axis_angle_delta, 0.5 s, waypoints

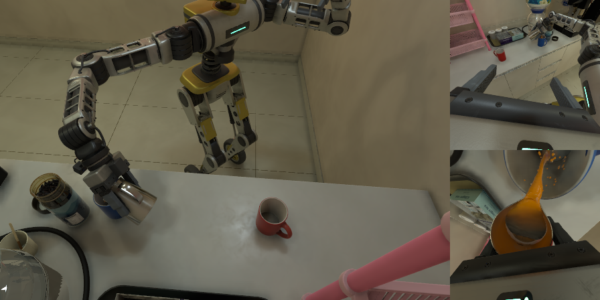R 399 -632 127, 65 8 -76, -60 67 -44, 79. L 312 68 396, 23 -87 -43, -96 -14 -22, 110. Camera 777 -654 749, -44 41 -80, 65 76 2

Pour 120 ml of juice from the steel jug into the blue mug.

right position: -0.2 -0.1 0.5; rotation: 0.41 -0.91 0.00 7.0; gripper: 6.9
left position: 0.0 0.0 0.0
